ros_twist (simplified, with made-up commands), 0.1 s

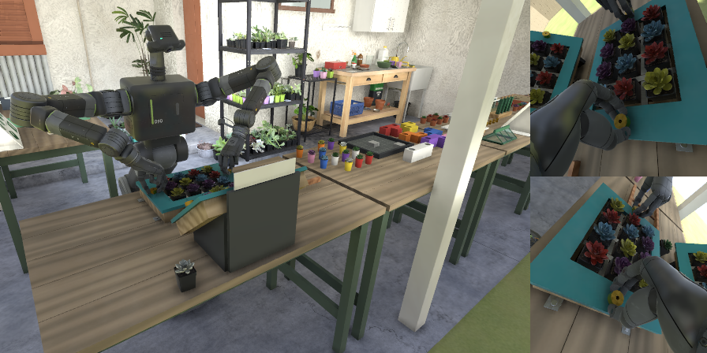R 428 -207 74, 0 0 -100, 12 99 0, 17, tips 14 30 124, 24 62 125, 6 63 125, -10 42 56, -22 42 51. L 429 105 75, 0 0 -100, -45 89 0, 16, tips 16 -31 125, 24 -62 125, 5 -62 125, -10 -43 56, -22 -41 51. Base. Camera 1519 -560 627, -72 56 -41, 61 80 3

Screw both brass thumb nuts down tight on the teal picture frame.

right_twist: {linear: {x: 0.000, y: 0.002, z: -0.008}, angular: {x: 0.00, y: -0.01, z: -0.70}}
right_gripper: {position: 0.002}
right_thumb: {thumb_x: 0.009, thumb_y: 0.010, thumb_z: 0.000}
right_index: {index_x: 0.000, index_y: 0.000, index_z: 0.000}
right_middle: {middle_x: 0.000, middle_y: 0.000, middle_z: 0.000}
right_ring: {ring_x: 0.000, ring_y: 0.000, ring_z: 0.000}
right_little: {little_x: 0.000, little_y: 0.000, little_z: 0.000}
left_twist: {linear: {x: 0.000, y: 0.000, z: 0.000}, angular: {x: 0.01, y: 0.02, z: -0.65}}
left_gripper: {position: 0.001}
left_thumb: {thumb_x: 0.000, thumb_y: 0.000, thumb_z: 0.000}
left_index: {index_x: 0.000, index_y: 0.000, index_z: 0.000}
left_middle: {middle_x: 0.010, middle_y: -0.012, middle_z: 0.006}
left_ring: {ring_x: 0.000, ring_y: 0.000, ring_z: 0.000}
left_little: {little_x: 0.000, little_y: 0.000, little_z: 0.000}
cmd_vel: {linear: {x: 0.000, y: 0.000}, angular: {z: 0.00}}
